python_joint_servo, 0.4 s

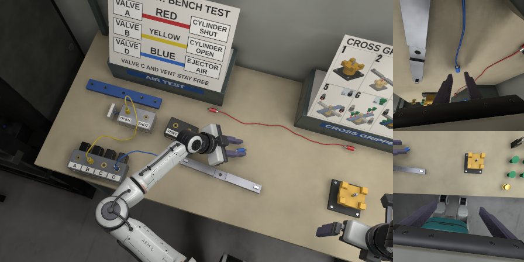R joints 128 23 -85 107 -50 97 -91, 301 -46 1118, 0 0 -100, 0 -100 0, 128. L joints 73 79 -83 101 118 -47 131, 510 294 892, 39 -59 -71, 83 55 0, 36. Torso joints 319. Base. Camera 130 309 2024, 31 13 -94, 39 -92 1
right.servo_j([2.239, 0.394, -1.483, 1.870, -0.874, 1.693, -1.592])
right.gripper.move(0.128)
left.servo_j([1.278, 1.370, -1.451, 1.761, 2.052, -0.812, 2.281])
left.gripper.move(0.036)
torso.move(0.319)
base.move(0.000, 0.000, 0.000)

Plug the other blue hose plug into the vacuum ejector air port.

left.servo_j([1.227, 1.354, -1.464, 1.739, 2.062, -0.761, 2.234])
